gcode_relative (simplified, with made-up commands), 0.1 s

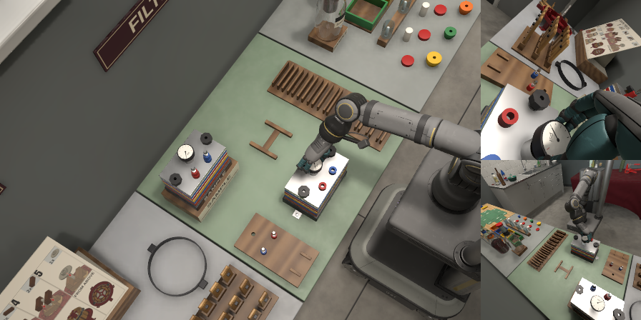R 422 208 960, 0 0 -100, 40 92 0, 38, tips 13 14 104, 18 65 105, 3 65 105. Base. Camera 220 682 2215, 28 -28 -92, -83 -56 -8

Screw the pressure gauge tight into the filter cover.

G91 G1 X0.2 Y0.4 Z-0.7 A0.0 B0.0 C0.0 S23.3
